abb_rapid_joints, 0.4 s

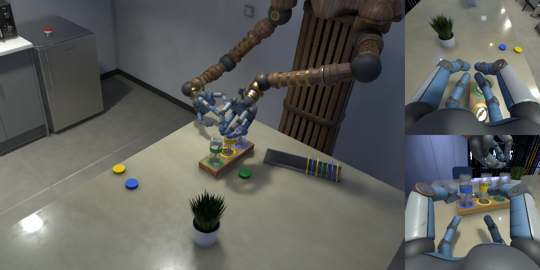R joints 84 37 -92 97 125 -62 49, 644 -176 129, 28 96 0, 68 -20 -70, 97, tips 0 -58 179, 59 0 179, 0 58 179, -59 -1 179. L joints 24 97 -112 107 26 -73 -116, 854 26 229, 87 3 -50, 38 -67 63, 20, tips 0 20 178, 20 0 178, 0 -20 178, -20 0 178. Torso joints 516. Base. Camera 1910 758 1123, -63 -51 -58, -66 75 6
T_ROB_R: MoveAbsJ [84.2,36.7,-92.0,96.7,124.9,-62.1,48.8], vmax, fine, tool0;
T_ROB_R: g_MoveTo 97.3;
T_ROB_R: Set_thumb [0.0,-58.5,178.8];
T_ROB_R: Set_index [58.8,0.0,178.7];
T_ROB_R: Set_middle [0.3,58.4,179.0];
T_ROB_R: Set_ring [-58.7,-0.5,178.8];
T_ROB_L: MoveAbsJ [24.3,97.4,-112.3,106.8,26.1,-72.6,-115.6], vmax, fine, tool0;
T_ROB_L: g_MoveTo 19.9;
T_ROB_L: Set_thumb [0.0,19.7,178.4];
T_ROB_L: Set_index [20.2,0.1,178.1];
T_ROB_L: Set_middle [0.5,-19.8,178.3];
T_ROB_L: Set_ring [-19.6,0.3,178.5];
Set_torso [516.1];
Set_base [0.0,0.0,0.0];

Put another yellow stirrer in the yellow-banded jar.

T_ROB_R: MoveAbsJ [84.2,36.7,-92.0,96.5,124.9,-62.3,48.7], vmax, fine, tool0;
T_ROB_R: g_MoveTo 97.7;
T_ROB_R: Set_thumb [0.0,-59.0,178.2];
T_ROB_R: Set_index [58.7,0.5,177.9];
T_ROB_R: Set_middle [0.4,59.1,179.1];
T_ROB_R: Set_ring [-58.6,-0.4,178.9];
T_ROB_L: MoveAbsJ [37.7,101.7,-109.3,114.3,42.9,-64.6,-121.6], vmax, fine, tool0;
T_ROB_L: g_MoveTo 20.4;
T_ROB_L: Set_thumb [0.0,20.7,179.4];
T_ROB_L: Set_index [20.2,0.1,179.1];
T_ROB_L: Set_middle [0.5,-19.8,179.3];
T_ROB_L: Set_ring [-20.6,0.3,179.5];
Set_torso [517.1];
